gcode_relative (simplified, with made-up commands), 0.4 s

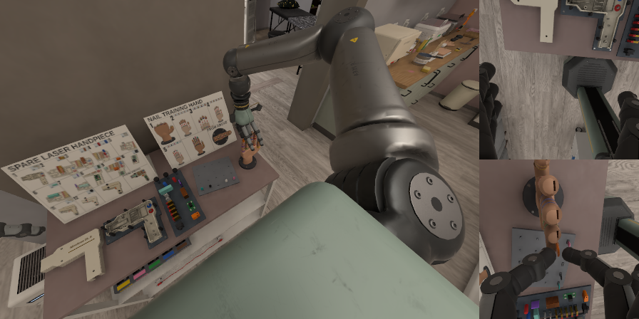R 528 -356 227, -16 0 -99, -99 -2 16, 6, tips 0 -13 143, 23 93 135, 0 11 144, -23 91 139. L 427 339 391, 0 0 -100, 0 -100 0, 126, tips 0 76 145, 23 -74 147, 0 -74 147, -23 -74 147. Base. Head -35 53. Camera 116 -42 746, 49 -34 -80, -57 -82 0

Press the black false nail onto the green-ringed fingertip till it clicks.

T1 G91 G1 X0.2 Y1.4 Z9.0 A0.0 B0.0 C0.0 S12.0
T1 M100 (thumb) 0.0 -1.0 1.0
T1 M100 (index) 0.0 5.6 -3.4
T1 M100 (middle) 0.0 1.7 2.0
T1 M100 (ring) 0.0 5.9 -4.7
